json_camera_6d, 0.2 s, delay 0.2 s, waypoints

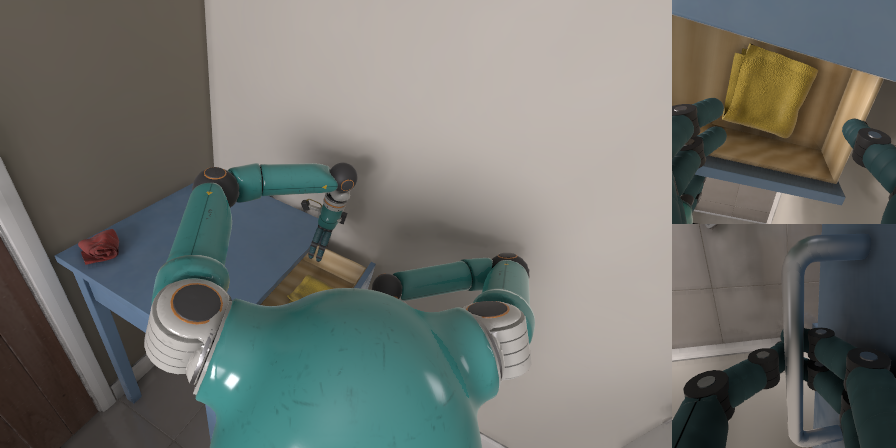R 48 320 974, -31 70 64, -84 -52 15, 0, tips 0 0 142, 12 6 146, -12 6 146. L -44 58 996, -26 74 62, 25 -57 78, 86, tips 0 52 145, 12 -51 147, -12 -51 147. Base. Camera 1530, 16 -78 -60
{"right": {"position": [0.048, 0.320, 0.974], "rotation": [-0.437, 0.489, -0.755, -0.843, -0.516, 0.153], "gripper": 0.000, "thumb": [0.000, 0.000, 0.142], "index": [0.012, 0.006, 0.146], "middle": [-0.012, 0.006, 0.146]}, "left": {"position": [-0.044, 0.058, 0.996], "rotation": [-0.934, -0.357, 0.032, 0.246, -0.573, 0.782], "gripper": 0.086, "thumb": [0.000, 0.052, 0.145], "index": [0.012, -0.051, 0.147], "middle": [-0.012, -0.051, 0.147]}, "base": [0.000, 0.000, 0.000]}

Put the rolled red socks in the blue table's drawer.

{"right": {"position": [0.052, 0.319, 0.971], "rotation": [-0.438, 0.490, -0.754, -0.837, -0.528, 0.143], "gripper": 0.000, "thumb": [0.000, 0.012, 0.135], "index": [0.012, -0.012, 0.137], "middle": [-0.012, -0.010, 0.138]}, "left": {"position": [-0.126, 0.045, 0.973], "rotation": [-0.943, -0.064, -0.325, -0.209, -0.648, 0.733], "gripper": 0.088, "thumb": [0.000, 0.052, 0.145], "index": [0.012, -0.052, 0.147], "middle": [-0.012, -0.052, 0.147]}, "base": [0.000, 0.000, -0.001]}
